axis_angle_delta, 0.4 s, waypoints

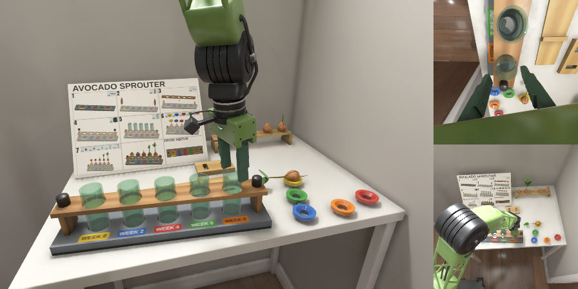R 745 0 124, 9 -5 -100, 49 87 0, 58. Base. Camera 310 -217 402, 79 47 -40, 51 -86 -1

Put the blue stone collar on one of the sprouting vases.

position: 7.5 -12.9 -1.1; rotation: 0.07 0.23 0.97 19.1; gripper: 6.8
base: 0.0 0.0 0.0
